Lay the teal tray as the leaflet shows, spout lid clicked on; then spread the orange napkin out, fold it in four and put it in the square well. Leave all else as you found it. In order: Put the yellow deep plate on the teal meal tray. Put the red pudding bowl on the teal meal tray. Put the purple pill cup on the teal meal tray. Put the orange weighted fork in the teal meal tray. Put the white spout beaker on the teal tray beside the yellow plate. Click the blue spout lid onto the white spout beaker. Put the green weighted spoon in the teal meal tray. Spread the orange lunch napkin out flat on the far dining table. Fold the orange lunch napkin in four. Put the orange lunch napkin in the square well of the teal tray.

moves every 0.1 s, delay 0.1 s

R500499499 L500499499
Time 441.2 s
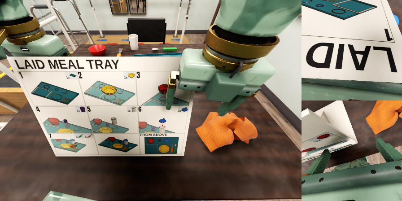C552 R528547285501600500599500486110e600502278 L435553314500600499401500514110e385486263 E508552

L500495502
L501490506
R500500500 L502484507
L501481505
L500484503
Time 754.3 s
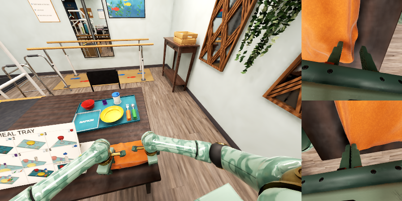C540 R503660310500600500479500598002e573601293 L449660300500600500498500400044e403595244 E482540

L494473512
L493472513
L494477511
L497486506
L499494502500500500503
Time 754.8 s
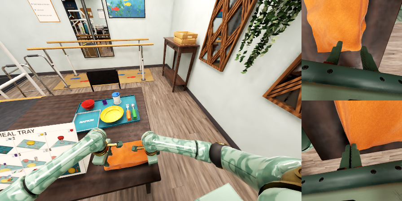C540 R503660310500600500479500598002e573601293 L446648305500600500498500400044e400589249 E482540

hold
L500500499
hold
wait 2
L495509494500500500495
L490519488500500500491
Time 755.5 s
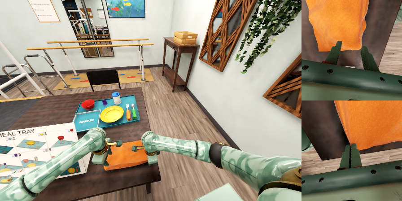C540 R503660310500600500479500598002e573601293 L445649305500600500498500400043e400590248 E482540

L488525485
L488525486
L492523490
L497520495
L499518498
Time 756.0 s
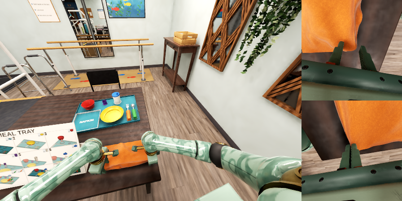C540 R503660310500600500479500598002e573601293 L440661299500600500498500400038e399593241 E482540

L500517499500500500487
L500511500
L500504500500500500488
L499503499
L498503498500500500493
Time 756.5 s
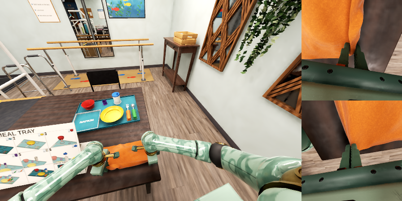C540 R502660310500600500479500598002e573601293 L440665299500600500498500400013e400595241 E482540

L498503498500500500493
L498503499
L498503499499500500500
hold
hold
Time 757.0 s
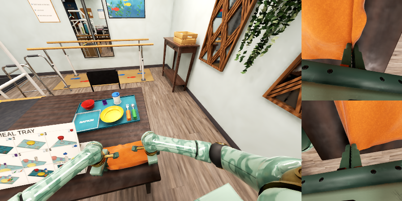C540 R502660310500600500479500598002e573601293 L440665299500600501498501400004e400595241 E482540

R499491504 L498491502
R497482508500501500500 L497480506
R495475511e496495509 L498470510500501500495
R495473512 L498465512
R495472516500501500500 L497464515500501500500
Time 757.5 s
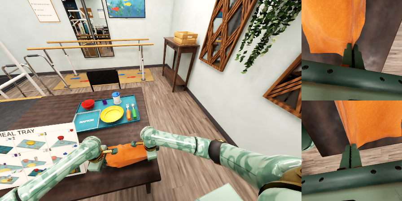C540 R501651314500600500480500598002e572598296 L439654303500600500497500400003e398591244 E482540

R494472520501501500500 L496466519501501500500
R494472525503500501500 L496468524503501501500
R494472529504500501500 L495470528504500501500
R494473531504500501500 L494472531504500501500
R493473532505500501500 L494473532505500501500
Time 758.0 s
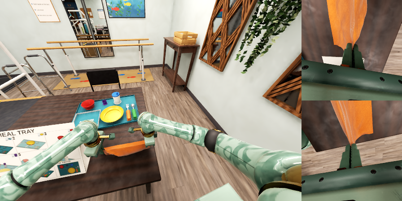C540 R498637328499600505481495598002e568591305 L436638316499600505496505400003e397584253 E482540

R493474533505500501500 L493473532505500501500
R493473533505500501500 L494473532505500501500
R494473533505500501500e489487511 L494473533505500501500
R494474532505500501500 L494474532505500501500
R494477529504500501500 L494476529505500501500
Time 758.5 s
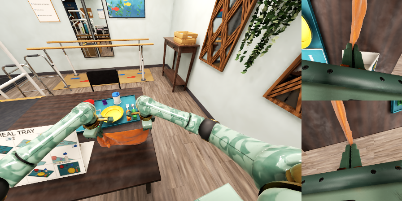C540 R495623345497599513481487597002e563584312 L433625333497599513496513401003e400577262 E482540

R495480524504500501500 L495480524504500501500
R497488514 L497488514
L499495504
L500499499501500500500
hold
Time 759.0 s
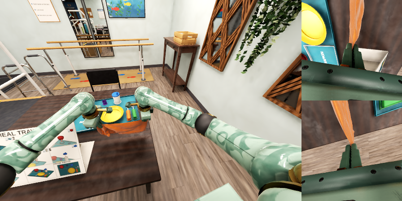C540 R493618352497599517481483597002e560580314 L432619340497599517496517401003e402574266 E482540

L500500499
hold
hold
hold
hold
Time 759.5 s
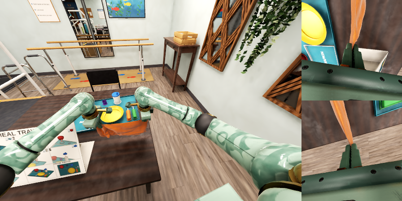C540 R493618351497599517481483597002e560581314 L432619339497598517496517402003e402574266 E482540

hold
hold
hold
hold
hold
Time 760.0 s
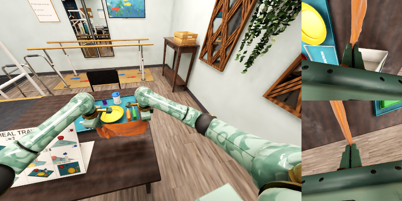C540 R493618351497599517481483597002e560581314 L432619339497598517496517402003e402574266 E482540

hold
hold
hold
hold
hold
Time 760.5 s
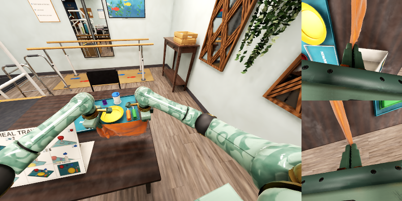C540 R493618351497599517481483597002e560581314 L432619339497599517496517402003e402574266 E482540

R500510502502500500500 L500510502502500500500
R500521503504500500500 L499521503503500501500
R502524493502500500500 L501525494501500501500e503517490
R504521482499500500500 L504521482499500500500
R505519474497500500500 L505518474497500499500
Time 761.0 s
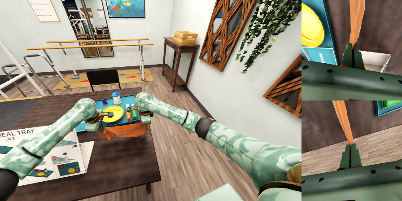C540 R494627349497598518482481596002e562585310 L432628337496598518496518402003e402579262 E482540

R505517473496500499500 L505517473497500499500
R506517473496500499500 L505518473496500499500
R506518473496500499500 L506519473496500499500
R505518473496500500500 L506518474496500499500
R505519473496500499500 L506519473497500499500
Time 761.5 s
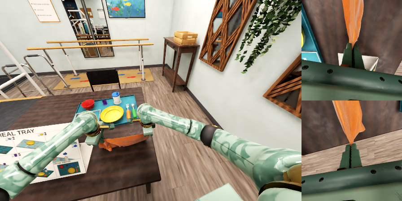C540 R497636335498599512481488598002e566591306 L435637323498599512496512401003e399584254 E482540

R506521472497500499500e506513485 L505522473497500499500
R506524471497500499500 L505525472496500500500
R506526471496500499500 L506526471496500500500
R506526472496499499500 L506526472496500499500
R506527471496499500500 L505527472496500499500
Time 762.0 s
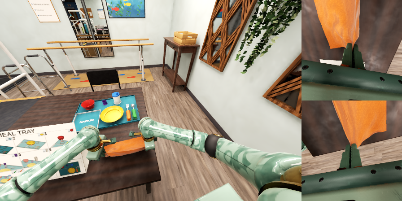C540 R499649321500600505481495598002e570597298 L438650309499600505496505400003e398590246 E482540

R506526472496500500500 L505526473496500499500
R505524474496500499500 L505524474497500499500
R504520477497500499531 L505521477497500500530
R503511481 L504512481498500500500
R503500485499500500539 L503501486499500500520
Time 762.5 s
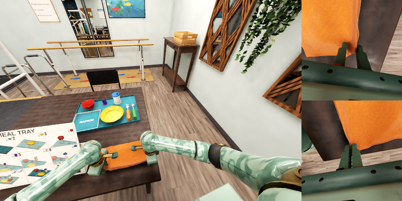C540 R502660308500600500481500598033e572602291 L440662296500600500496500400033e399594239 E482540

R503488490500500500500 L502487490
R501478494500500500503 L501478493500500500503
R500472497 L500471497
R499472499500502500503 L500470498
R492480503500511500500 L493472497
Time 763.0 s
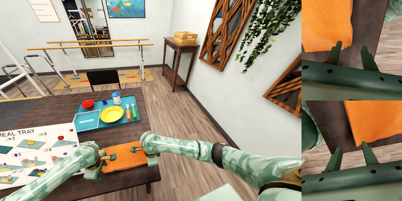C540 R502650305500600500482500598049e574600294 L441651293500600500496500400046e394591238 E482540

R483490508500521500504 L486474496
R476495511500529499500e474503502 L477470495
R474496513500532500503 L471463495
R475496512500532500500 L469460494
R475496512501532500504 L469459493
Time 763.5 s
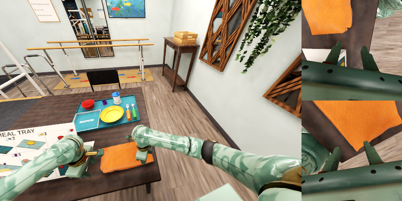C540 R491646311500600499530501595056e562600296 L429634291500600500496500400046e383579234 E482540

R474495513501532500500 L469459493
R474495513501532500503 L469460493
R475495513501532500500 L474466495
R475496512501532500504 L481474496500500500500
R475496513501533500500 L489485498
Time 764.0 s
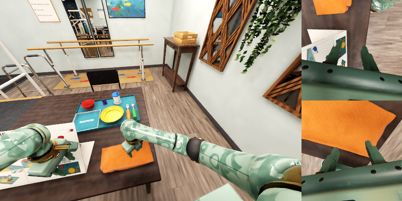C540 R479644317501600500574500568067e550598297 L416617288500600500496500400046e375567229 E482540

R475495513500532500503
R476495512500531500500
R479496510501527500500
R487498506501516501500
R495499502501506501500
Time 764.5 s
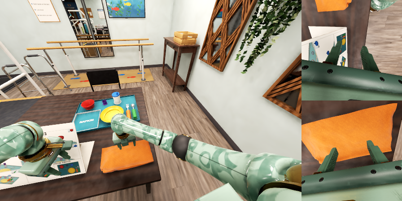C540 R467642323501600499598500520070e535593297 L414614288500600500496500400046e374564228 E482540

hold
hold
R501511497500499500500
R500523494
R499531492500498500500
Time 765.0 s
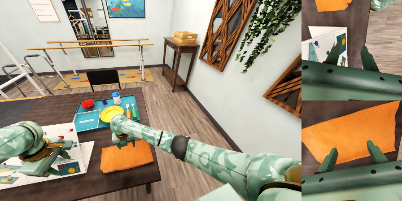C540 R467647322500600500598500519070e534594296 L414614288500600500496500400046e373564228 E482540

R499532492
R499529494
R500525495500499500500
R500521497
R500518499501500501486
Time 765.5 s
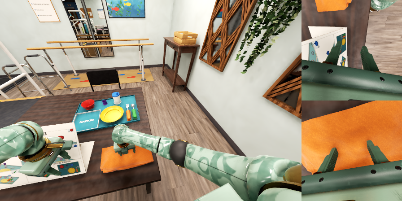C540 R466660320501600499598499521070e533596293 L414614288500600500496500400046e373564228 E482540

R500510500501500501500
R500503501500500500490
R501503501500500499490
R502503502500500499490 L500500500
R502503502500500499490
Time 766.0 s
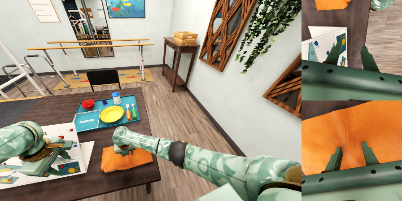C540 R465663320499600500598501522037e532596293 L414614288500600500496500400046e373565228 E482540

R502503502500500499490
R502503502500500499490
R502503502500500499490
R502503502500501499490
R502503502500501499491
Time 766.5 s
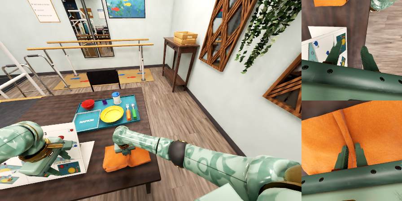C540 R465663321500600500598500522017e532596293 L414614288500600500496500400046e373564228 E482540

R502503502500500499491
R502503501500500499495
R502503500500500500495
R502503500500500500495
hold
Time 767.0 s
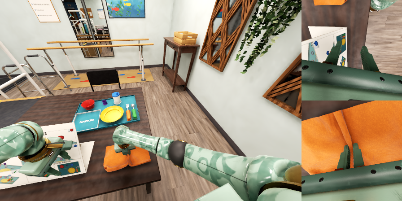C540 R465663321499600500598501522008e532596293 L414614288500600500496500400046e373564228 E482540

hold
R501502500
R501501500
R501500500
hold
R501499500
R501498500
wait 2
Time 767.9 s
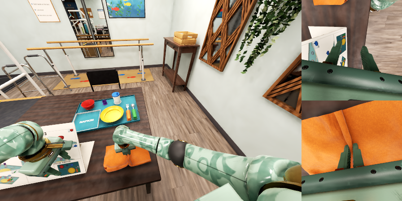C540 R466663321500600500598500522008e532595293 L414614288500600500496500400046e373564228 E482540

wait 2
R500498500500500500514
R500497500500500500536
R498496500
R497497500
R496499500
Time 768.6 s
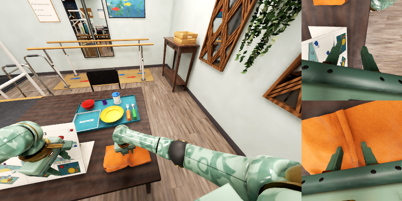C540 R465662321500600500598500522044e531595293 L414614288500600500496500400046e373564228 E482540

R496500500
hold
hold
hold
R500502500
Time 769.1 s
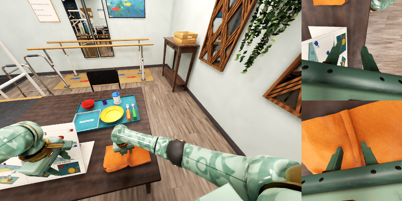C540 R464662321500600500598500522044e530594293 L414614288500600500496500400046e373564228 E482540

R500504499
R500504499
R501504500500500500489
hold
R501502501500500500490
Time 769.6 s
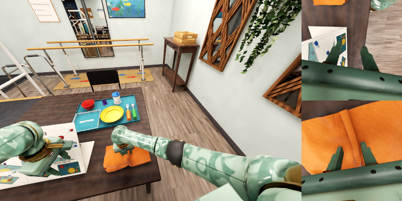C540 R464663321500600500598500522033e529594293 L414614288500600500496500400046e373564228 E482540

R501502501500500499490
R501502501500500499490
R501502501500500500490
R501502502500500500490
R501502501500500499493
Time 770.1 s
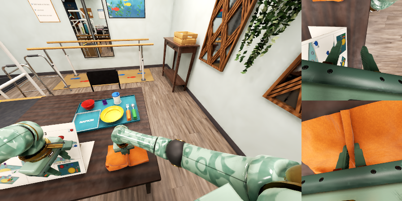C540 R464663322499600500598501522013e529594293 L414614288500600500496500400046e373564228 E482540

R500502501500500499494
R500502501500501500495
R501502500
R502502500500500500500
hold
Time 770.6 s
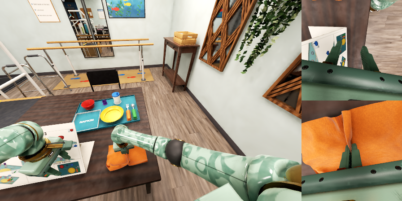C540 R463663322500600500598500521003e529594293 L414614288500600500496500400046e373564228 E482540

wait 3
R501494500
R501487500
R500481500
R500478500
R500473500
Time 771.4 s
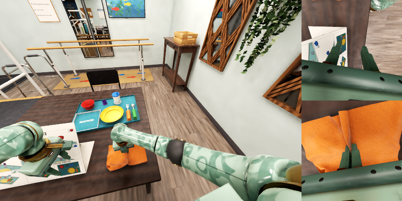C540 R464659322500600500598500522003e530594293 L414614288500600500496500400046e373564228 E482540

R500469500
R500467500
R500467500
R500467500
R500467499
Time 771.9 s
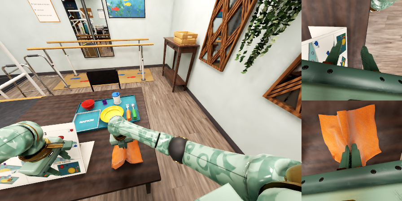C540 R464641322500600500598500522003e532593296 L414614288500600500496500400046e373564228 E482540

R499467499e497491508
R499468500
R500470500
R500474500e500488513
R500484500
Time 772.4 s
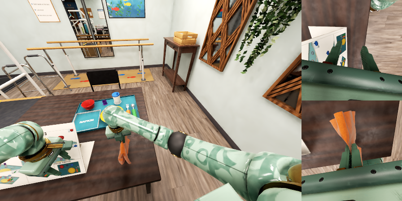C540 R464626322500600500598500522003e531589299 L414614288500600500496500400046e373564228 E482540

hold
hold
hold
hold
hold
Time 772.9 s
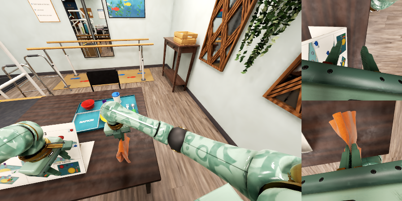C540 R464622322500600500598500522003e531587302 L414614288500600500496500400046e373564228 E482540

hold
hold
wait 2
R505489504500502500500e506491511
R511480511500504500500e513483521
R523482524500507500500e524481526
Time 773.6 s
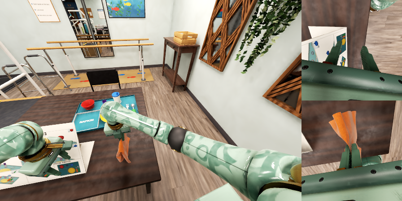C540 R465620323500600500598500520003e534584306 L414614288500600500496500400046e374564228 E482540

R534491534499510500500e532484524
R540495540500511500500e534489518
R541495542500512500500e531493513
R540496540500512500500e527495510
R540496540500512499500e525494508
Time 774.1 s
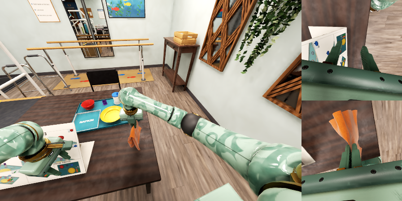C540 R483615342500600499600500502003e549578315 L414614288500600500496500400046e373564228 E482540

R541495541501513499500e523493507
R541495541501513500500e520492506
R540496539500512500500e517492505
R540495539500512500500
R540496540501512499500
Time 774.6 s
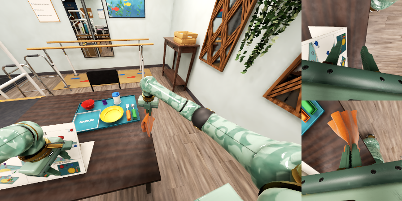C540 R504613363500600499598500480003e559574318 L414614288500600500496500400046e373564228 E482540

R539495539501512499500
R534496534501511500500
R526496526501508500500
R515498515
hold
